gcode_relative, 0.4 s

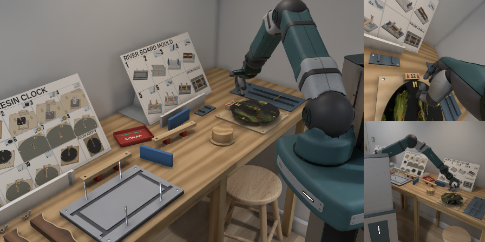R -35 -695 946, 0 -6 -100, -16 -98 6, 6, tips 18 32 106, 18 62 107, 6 43 74. Base. Camera 656 754 1682, -26 -84 -48, -96 29 0

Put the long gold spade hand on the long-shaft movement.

G91 G1 X-45.2 Y-1.9 Z-2.3 A0.2 B-0.1 C-3.4 S6.0
